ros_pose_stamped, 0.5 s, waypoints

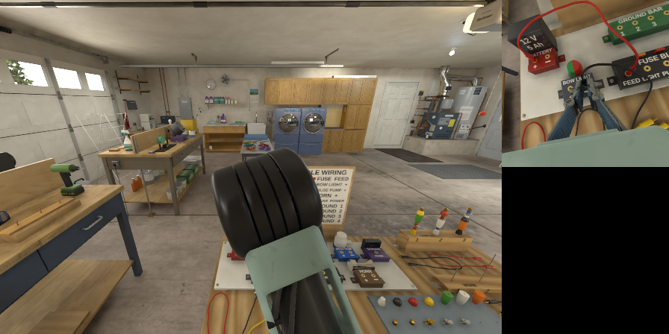R 530 77 67, 61 -1 -79, -1 -100 0, 10. Base. Camera 13 136 683, 94 1 -34, 1 -100 0
pose: {position: {x: 0.5301, y: 0.0772, z: 0.0668}, orientation: {x: 0.947, y: -0.005, z: 0.321, w: 0.002}}
gripper: {position: 0.0105}
base: {forward: 0.0000, left: 0.0000, turn_left: 0.000}

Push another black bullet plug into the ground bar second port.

pose: {position: {x: 0.5288, y: 0.0773, z: 0.0711}, orientation: {x: 0.947, y: -0.004, z: 0.322, w: 0.002}}
gripper: {position: 0.0257}
base: {forward: 0.0001, left: 0.0000, turn_left: 0.000}
